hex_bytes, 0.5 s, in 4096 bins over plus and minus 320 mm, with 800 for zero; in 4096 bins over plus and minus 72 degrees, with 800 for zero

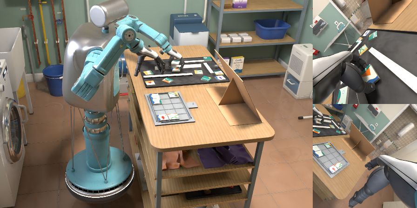R -20 688 1416, 0 100 0, 94 0 33, 96, tips 15 -12 123, 21 106 124, 4 106 125. L 153 1016 2166, 1 100 0, -100 1 -7, 50, tips 15 -13 124, 23 -78 125, 6 -78 125. Base. Camera 1050, 1 52 86, 100 -2 0

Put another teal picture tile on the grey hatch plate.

800800800800800800000800800800800800800800800800A5972D78E7E37FE7E3A11800800800800800800800800800800800800
